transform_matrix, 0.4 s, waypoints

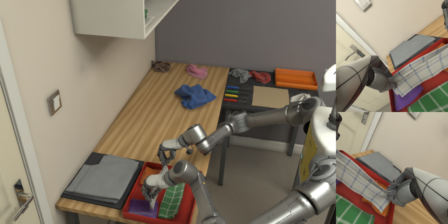R 735 -50 115, 17 0 -99, 99 1 17, 0, tips 18 46 133, 29 57 137, 7 57 136, -11 51 131. L 733 176 114, 17 0 -99, -99 -1 -17, 0, tips 18 -46 135, 18 -61 137, 6 -59 135, -11 -51 131. Base. Camera 398 1183 1195, 22 -82 -53, -97 -25 0
right matrix: -0.011 0.985 0.170 0.735 1.000 0.010 0.003 -0.050 0.001 0.170 -0.985 0.115; gripper: 0.000; thumb: 0.018 0.046 0.133; index: 0.029 0.057 0.137; middle: 0.007 0.057 0.136; ring: -0.011 0.051 0.131
left matrix: 0.009 -0.986 0.169 0.733 -1.000 -0.009 0.000 0.176 0.001 -0.169 -0.986 0.114; gripper: 0.000; thumb: 0.018 -0.046 0.135; index: 0.018 -0.061 0.137; middle: 0.006 -0.059 0.135; ring: -0.011 -0.051 0.131
base: 0.000 0.000 0.000

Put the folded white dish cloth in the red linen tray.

right matrix: -0.010 0.967 0.254 0.726 1.000 0.011 -0.001 -0.051 -0.004 0.254 -0.967 0.092; thumb: 0.021 0.071 0.121; index: 0.020 0.037 0.128; middle: 0.006 0.049 0.131
left matrix: 0.009 -0.967 0.255 0.722 -1.000 -0.009 -0.002 0.176 0.004 -0.255 -0.967 0.093; thumb: 0.022 -0.076 0.120; index: 0.021 -0.039 0.128; middle: 0.006 -0.050 0.131
